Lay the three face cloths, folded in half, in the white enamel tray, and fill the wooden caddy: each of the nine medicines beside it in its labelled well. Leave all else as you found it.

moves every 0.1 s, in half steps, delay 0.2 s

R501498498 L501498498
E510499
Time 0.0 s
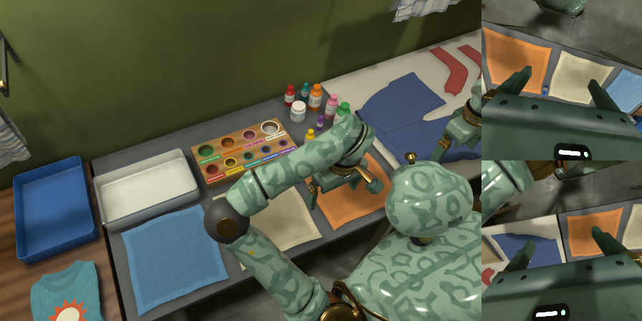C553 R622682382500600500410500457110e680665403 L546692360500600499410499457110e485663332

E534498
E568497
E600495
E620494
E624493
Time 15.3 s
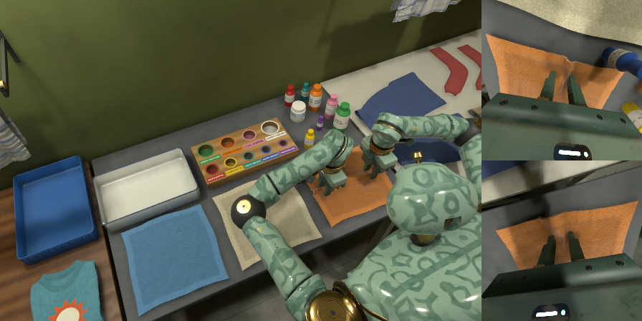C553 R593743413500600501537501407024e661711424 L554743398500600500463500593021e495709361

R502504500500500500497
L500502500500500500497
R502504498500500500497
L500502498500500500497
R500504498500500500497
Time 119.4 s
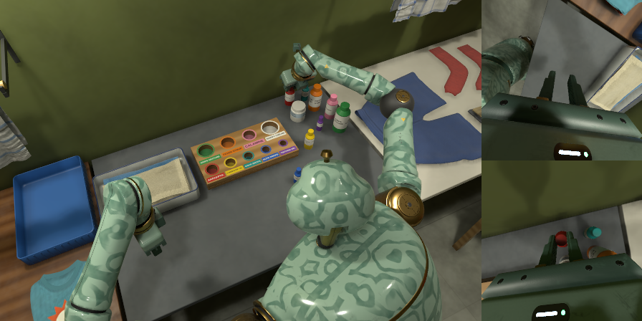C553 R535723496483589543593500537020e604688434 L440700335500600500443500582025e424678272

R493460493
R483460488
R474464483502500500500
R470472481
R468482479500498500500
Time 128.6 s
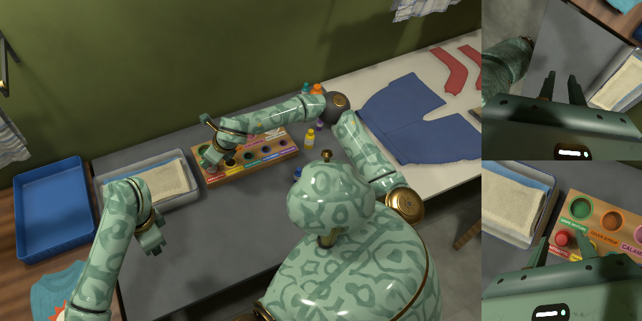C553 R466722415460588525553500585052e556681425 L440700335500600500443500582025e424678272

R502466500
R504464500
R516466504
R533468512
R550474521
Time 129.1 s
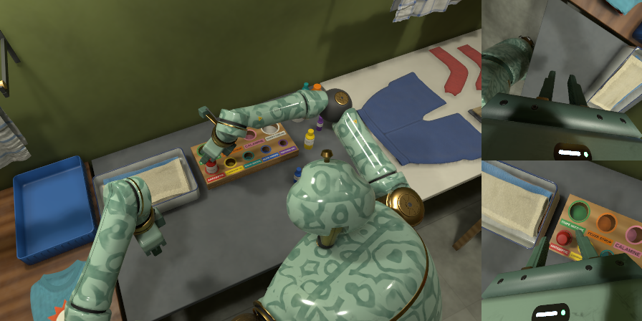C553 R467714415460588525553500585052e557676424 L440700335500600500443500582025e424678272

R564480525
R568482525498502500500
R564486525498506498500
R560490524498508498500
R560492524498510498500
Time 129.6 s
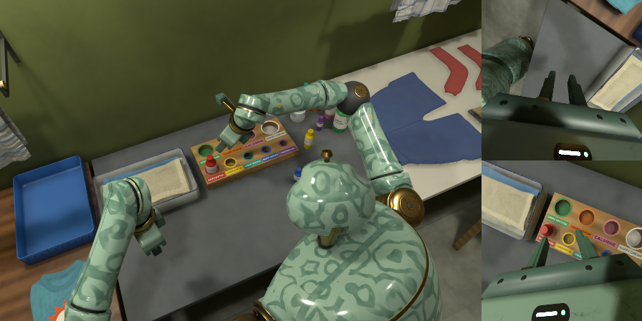C553 R482708422460588525554501584052e573674429 L440700335500600500443500582025e424678272

R558492522496510498500
R558494522496512496500
R558494522496516496500
R558494524494518497500
R560494522494518497500
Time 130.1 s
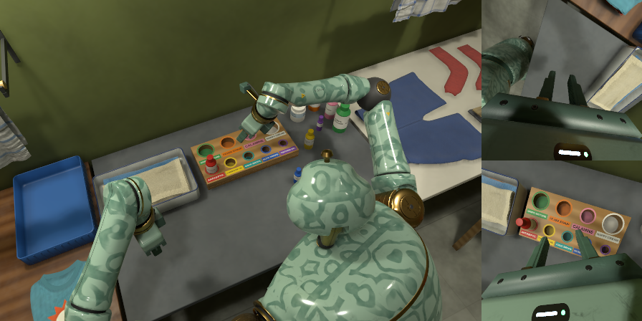C553 R498707428465590527562501578052e586674431 L440700335500600500443500582025e424678272

R560494522494518495500
R560494522494520495500
R560496524494522495500
R560496524494522495500
R560496522494522495500
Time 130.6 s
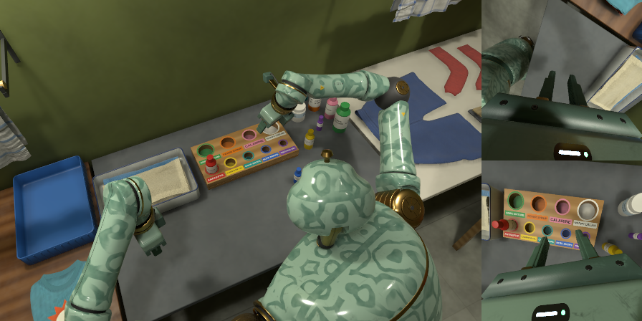C553 R514705435472592527576503565052e599675431 L440700334500600500443500582025e424678272

R560496522494522495500
R560496522494522495500
R560496524494522495500
R560498524494522495500e533512495
R558498522494522495500e530516497
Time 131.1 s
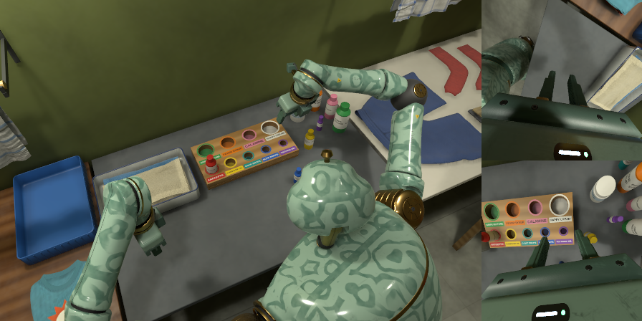C553 R530705442481594527588504548052e610676429 L440700335500600500443500582025e424678272

R558500522494520495500e524518499
R558498522494520495500
R560500524494520495500
R560500524496518496500
R560502522496516496500
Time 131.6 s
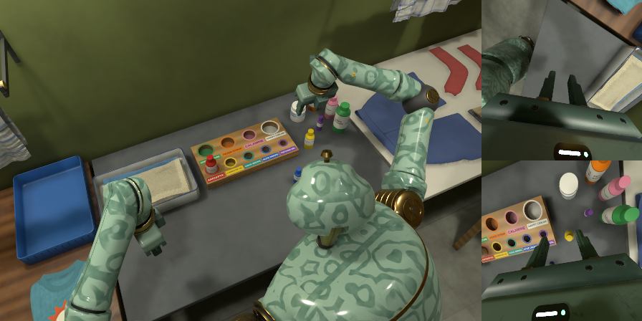C553 R546705449490597524596503529052e618681427 L440700335500600500443500582025e424678272

R558504522496514496500
R558506524496512498500
R558506524498510498500e527522493
R556506524498508498500
R552510522498506498500
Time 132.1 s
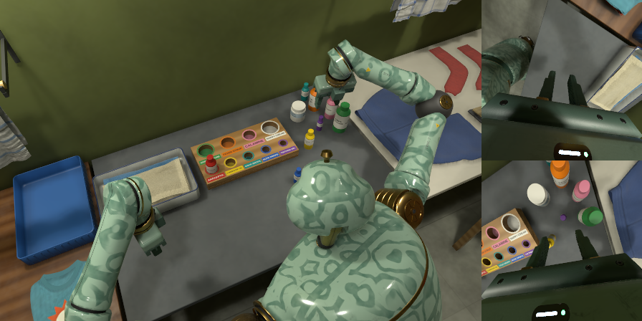C553 R562706456495598521599501516052e627685424 L440700335500600500443500582025e424678272

R550510519500504498500
R542512517
R533510516
R523510510
R515506506
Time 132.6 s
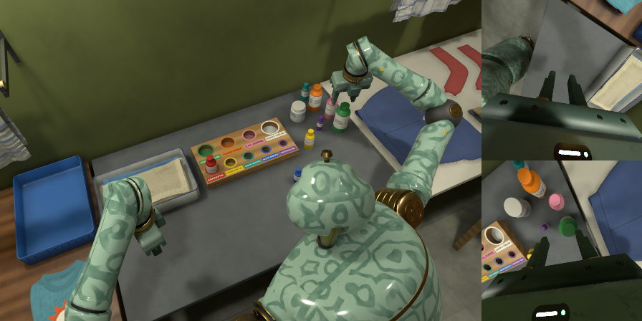C553 R575709461497598521599500512052e634690422 L440700335500600500443500582025e424678272

R508502503
hold
hold
R500500498
R500502498
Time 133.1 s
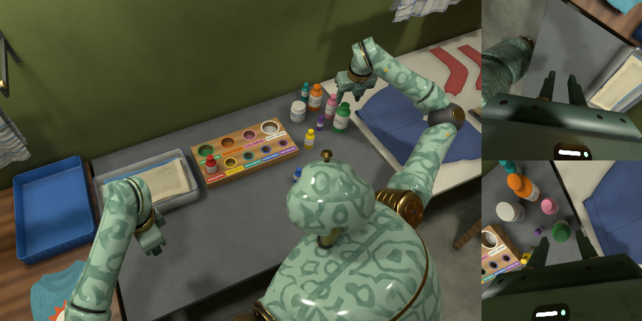C553 R578711463497598521599500512052e635691421 L440700335500600500443500582025e424678272

R498508498
R496512498
R496514498
R498516500
R500518500
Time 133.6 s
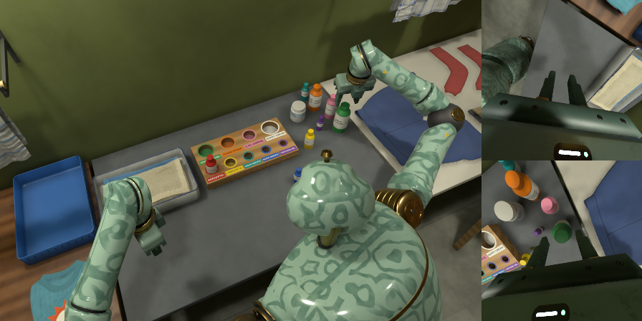C553 R577713463498598521599500512052e635692421 L440700335500600500443500582025e424678272

R500518498
R500516498
R502514498
R502508500
R500504500
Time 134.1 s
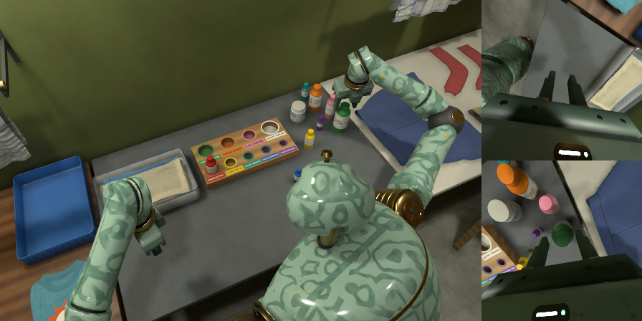C553 R577718463498598521599500512052e636695421 L440700335500600500443500582025e424678272

R500502498
hold
hold
hold
R500498500500500500495
hold
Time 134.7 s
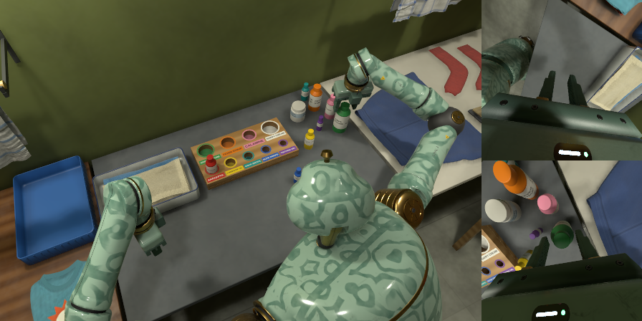C553 R577719463498598521599500512052e637695421 L440700335500600500443500582025e424678272

hold
R502498498500500500495
hold
R500500498500500500495
hold
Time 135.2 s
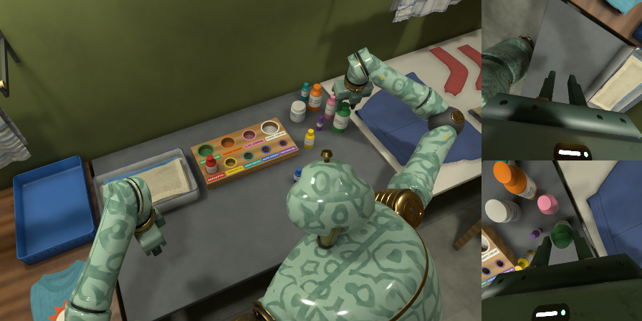C553 R577719463498598521599500512042e637695421 L440700335500600500443500582025e424678272

R500498500500500500495
hold
R502498498500500500495
hold
R500500498500500500495
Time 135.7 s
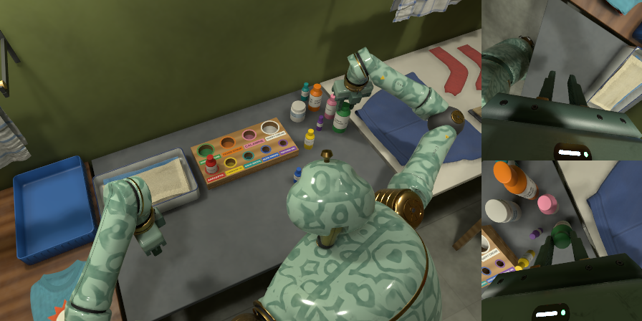C553 R577719463498598521599500512029e637695421 L440700335500600500443500582025e424678272

hold
hold
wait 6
R500496500
R500492500
R500482498
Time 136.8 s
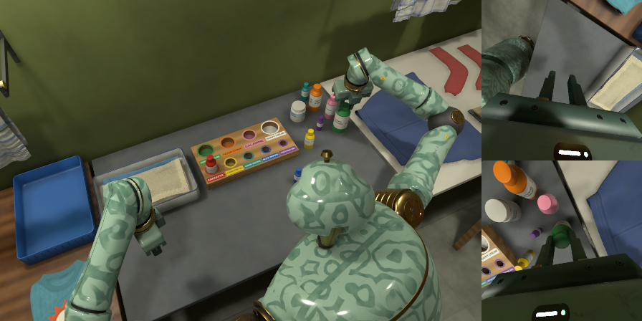C553 R577719463498598521599500512029e636695421 L440700335500600500443500582025e424678272

R500474498
R500466498
R500460498
R496454498
R492450499
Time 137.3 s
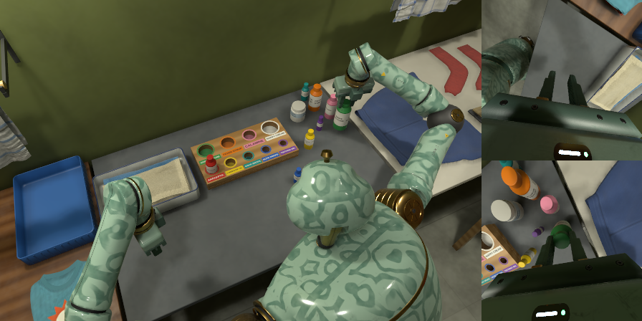C553 R577713462498598520599500512029e635692421 L440700335500600500443500582025e424678272

R486452501
R480454500
R474466501
R470480503
R463490504502498500500
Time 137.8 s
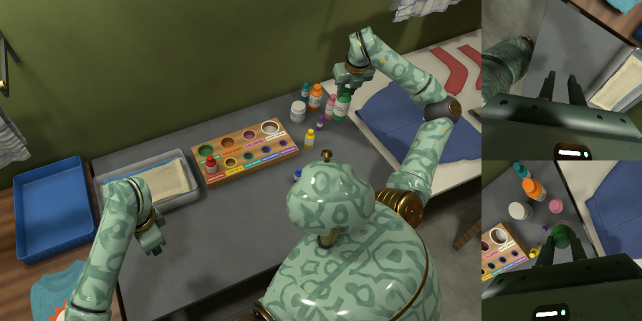C553 R573701463498598520599500512029e629683423 L440700335500600500443500582025e424678272

R459494506500496500500
R453496505500494500500
R451496507502494500500
R449496505500492502500
R451496503500492502500
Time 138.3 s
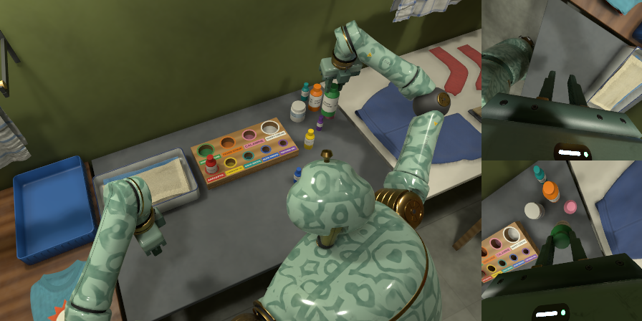C553 R562699464497598520599499515029e619680427 L440700335500600500443500582025e424678272

R452498501502492500500
R454498497502490500500
R454498497500490500500
R454500495500490500500
R454500495500488500500
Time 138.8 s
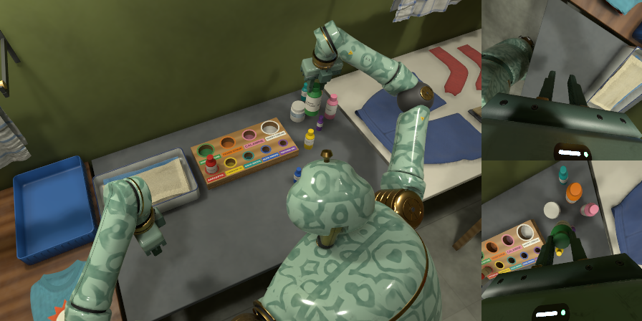C553 R548699465495598520597500524029e609678430 L440700335500600500443500582025e424678272

R454500493500486502500
R454500493500488502500
R454500493502488500500
R455500491502486500500
R455500489500486500500
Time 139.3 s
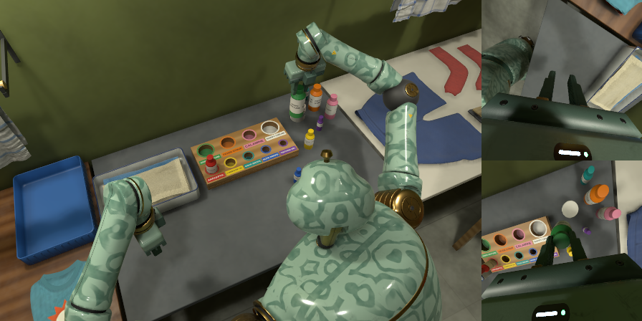C553 R535699464493598519594500534029e599677431 L440700335500600500443500582025e424678272

R457502487500486500500e463506506
R457502485500486500500
R457500485500486500500
R458500483500486500500
R458500483500486502500
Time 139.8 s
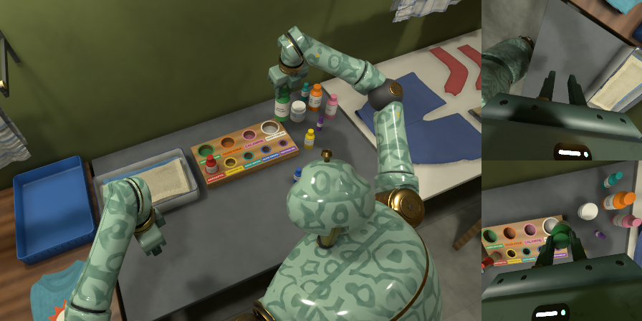C553 R523700461491598518588500547029e589677432 L440700335500600500443500582025e424678272

R458500483500486502500
R458500483502486500500
R458502483502486500500
R458502481500486500500
R458502481500486500500
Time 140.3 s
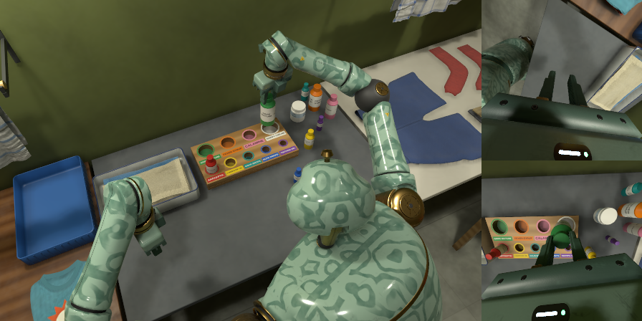C553 R510701457488598517581500558029e580677431 L440700335500600500443500582025e424678272

R458500481500486500500
R458500481500486502500
R458500481500488502500
R458502481500488500500
R458502479502488500500
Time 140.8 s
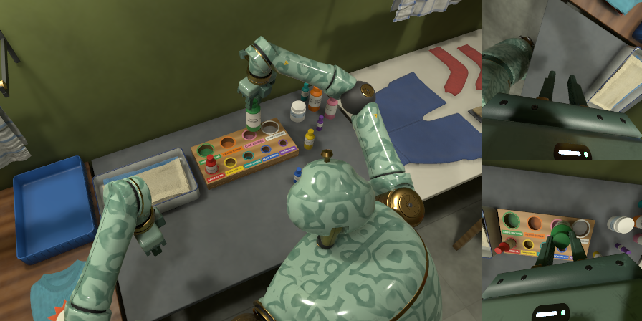C553 R498702452486598515573500568029e570677429 L440700335500600500443500582025e424678272

R458500479502488500500
R460500482500490500500
R458500481500490500500
R458500479500490500500
R456498479500492502500
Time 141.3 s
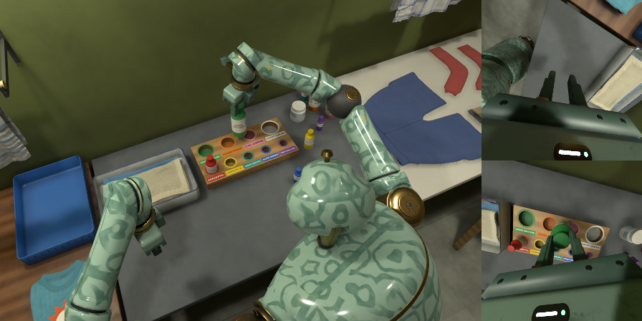C553 R486703447485598513565500576029e559676425 L440700335500600500443500582025e424678272

R456498479502492502500
R456500477502492500500
R456500477500494500500
R458498479500496500500
R460498482502496500500
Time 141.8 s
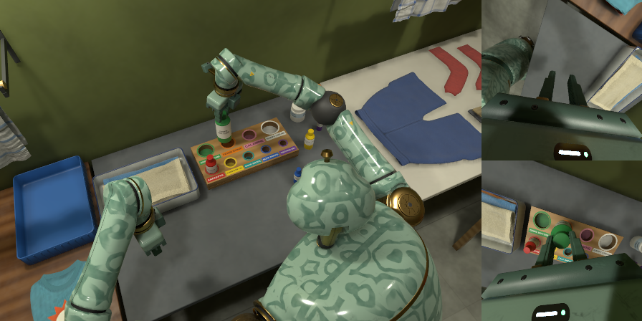C553 R474704441484598512559500581029e547676418 L440700335500600500443500582025e424678272

R462500482
R470502483
R475506485500498502500
R481512490
R487516493500500500500
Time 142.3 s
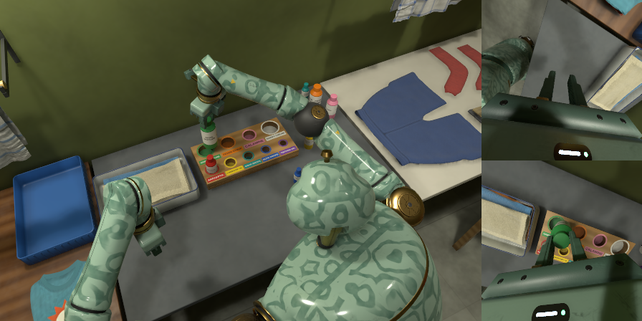C553 R463705436483598512557500582029e537677409 L440700335500600500443500582025e424678272

R492512495
R498506496
R500502498
hold
hold
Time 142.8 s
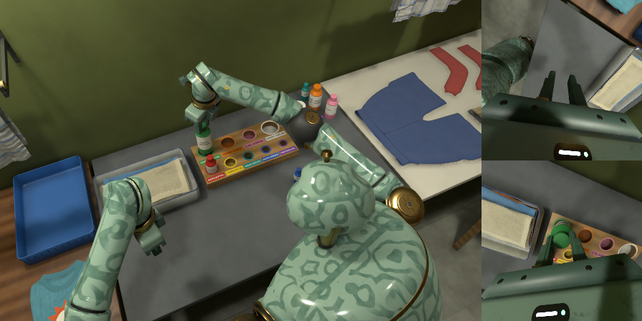C553 R460709435483598512556500583029e535679409 L440700335500600500443500582025e424678272

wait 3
R500498496
hold
R500498496
R500500496
hold
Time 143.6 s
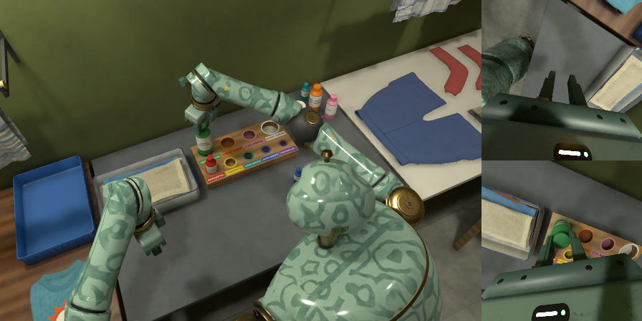C553 R460709435483598512556500583029e535679409 L440700335500600500443500582025e424678272

R500500498
R502502500
R502504498
R502506498
R500506498
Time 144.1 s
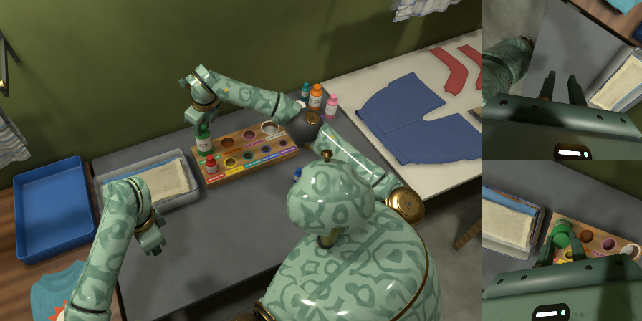C553 R460710435483598512556500583029e535680409 L440700335500600500443500582025e424678272

hold
hold
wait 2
R502500498
R502502498
R502506500
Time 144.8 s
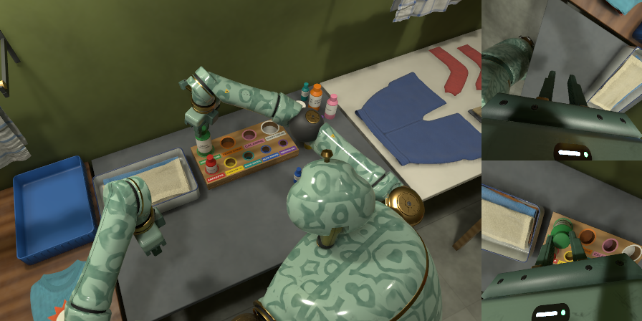C553 R460711434483598512556500583029e536680410 L440700335500600500443500582025e424678272

R502510500
R502510498
R500510498
R500506498
R502502500
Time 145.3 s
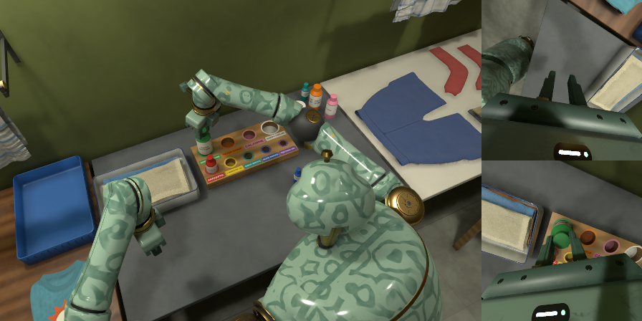C553 R460714434483598512556500583029e536682412 L440700335500600500443500582025e424678272

R502500500
hold
hold
R500500498500500500520
hold
hold
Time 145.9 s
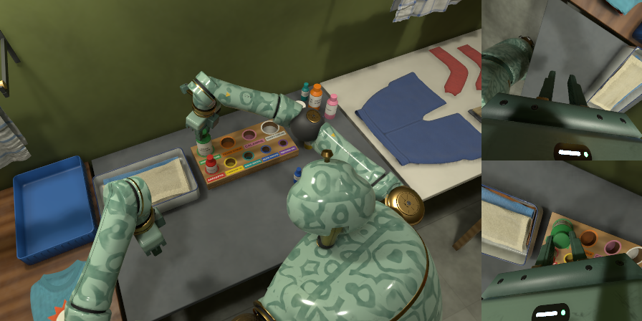C553 R460715435483598512556500583029e537683412 L440700335500600500443500582025e424678272

hold
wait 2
R502494498
R502488498
R502480500
R502470500
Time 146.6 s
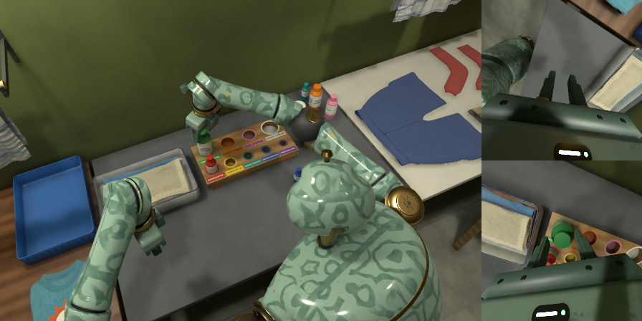C553 R460714434483598511556500583049e536682412 L440700335500600500443500582025e424678272

R502468500
R506472501
R521480506
R542488519
R558492526
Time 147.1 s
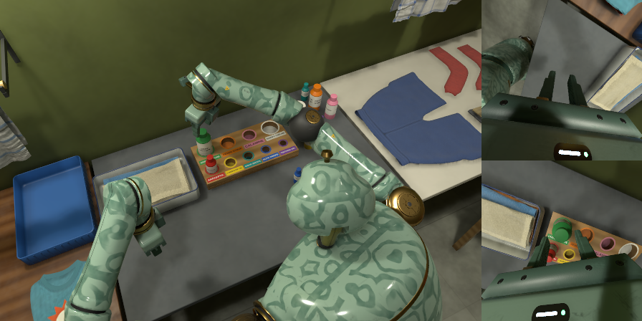C553 R462708435483598512556500583049e537678410 L440700334500600500443500582025e424678272

R564496527e565508555
R564498527500502500500e561510549
R559498528500506500500
R558498526498508500500
R556500524498508500500
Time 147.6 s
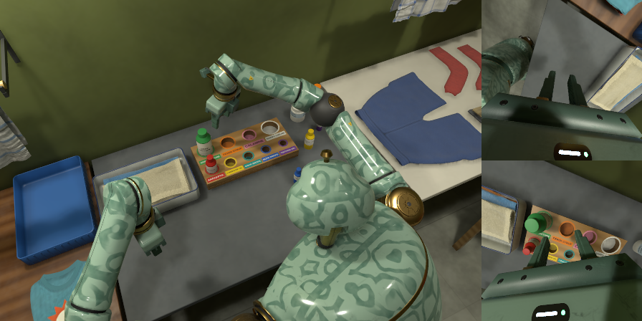C553 R478707443483598513558500581049e554679424 L440700335500600500443500582025e424678272

R554500526500510498500
R553498528500512498500
R555498528500514500500
R555498528500516500500
R555498528500516500500
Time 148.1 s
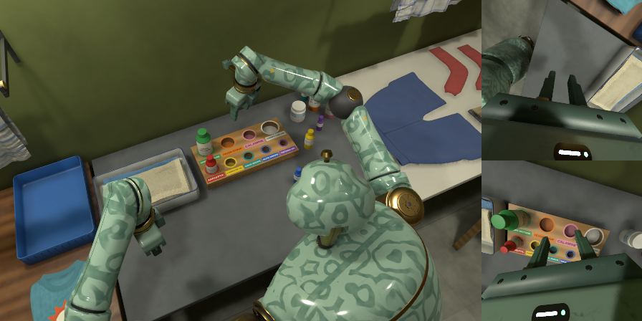C553 R493707451484598514566500575049e568680430 L440700334500600500443500582025e424678272

R553498528500518500500
R553498528500518500500
R555498530500518498500
R555498530500518498500
R553498528500520500500
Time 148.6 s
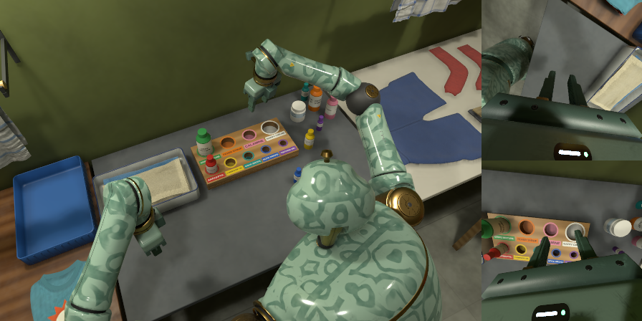C553 R508707459487598517578500563049e580680433 L440700335500600500443500582025e424678272

R553498528500520500500
R555498530500520500500
R555500530500518500500
R553500530500518500500
R553500530500518498500
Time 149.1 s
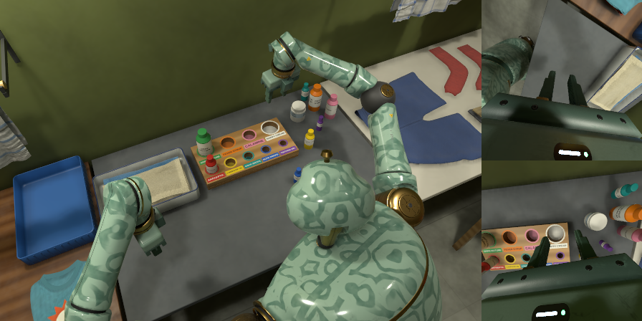C553 R522707467490598518588500547049e590681434 L440700335500600500443500582025e424678272

R553502530500516498500
R553504532500516500500
R553504532500516500500
R551504532500514500500
R551506532500512500500
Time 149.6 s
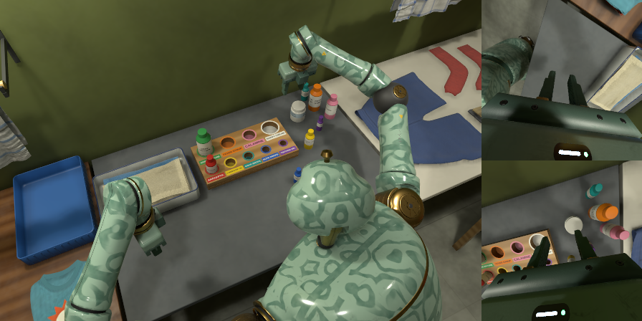C553 R537708476493598519595500533049e599682433 L440700335500600500443500582025e424678272

R551508532500510500500
R551508532500508498500
R549508529
R543510527502502500500
R538512522502502500500
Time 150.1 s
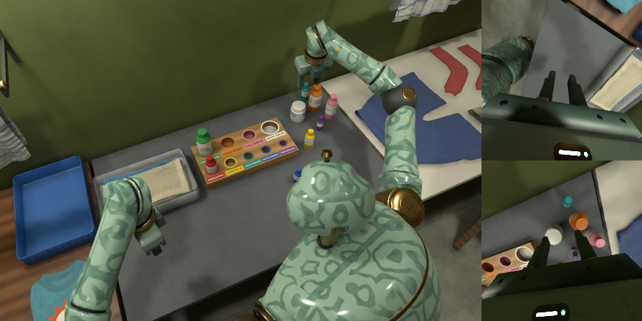C553 R550710485495598520597500525049e605684433 L440700335500600500443500582025e424678272

R530512517
R523508512
R515504508
R508502503
hold
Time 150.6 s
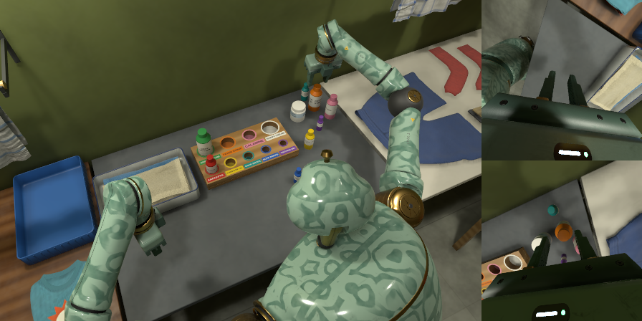C553 R558713490495598520597500524049e609686433 L440700335500600500443500582025e424678272

hold
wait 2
R500502498
R500508496
R500512496
R500514496
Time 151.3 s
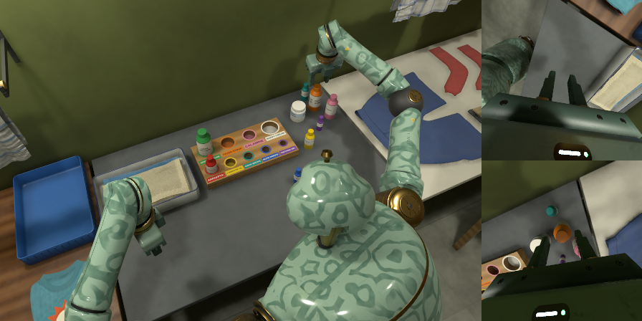C553 R558714490495598521597500524049e610687433 L440700335500600500443500582025e424678272

R500514498
R500516498
R500516498
R502514498
R502512498
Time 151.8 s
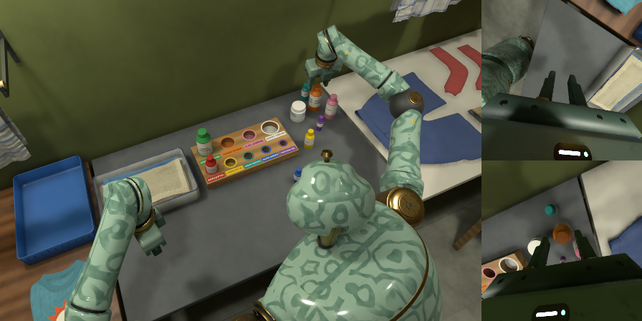C553 R558719489495598520597500524049e611689433 L440700335500600500443500582025e424678272

R500510500
R500506500
hold
hold
R500498498500500500495
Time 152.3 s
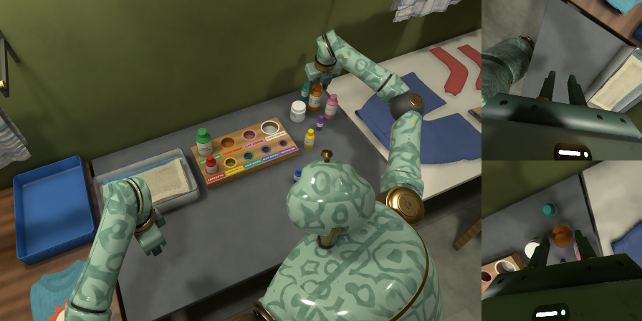C553 R558722490495598520597500524049e612691433 L440700335500600500443500582025e424678272

hold
hold
R502498500500500500495
hold
R500498498500500500495
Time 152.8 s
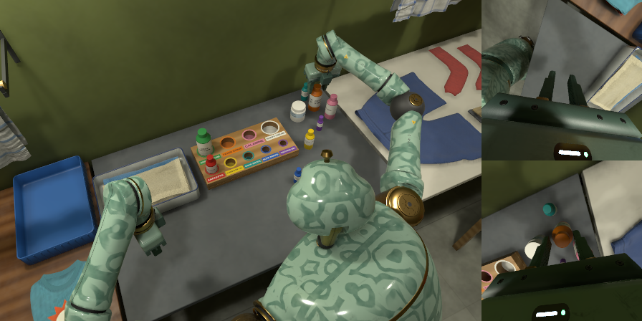C553 R558721490495598520597500524039e612691433 L440700335500600500443500582025e424678272

hold
R500498498500500500495
hold
R502498500500500500495
hold
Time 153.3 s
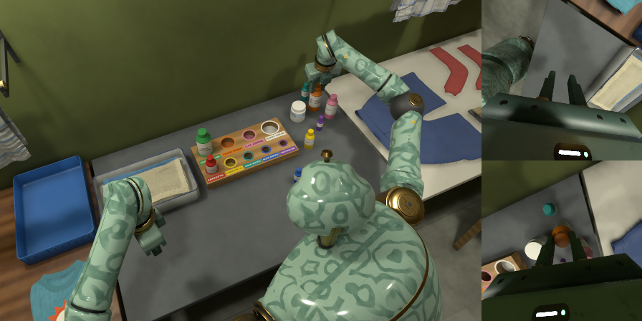C553 R558721489495598520597500524029e611691433 L440700335500600500443500582025e424678272

R500500500500500500495
R500500498
R500500498500500500495
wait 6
R500496500
R500492500
R502484498
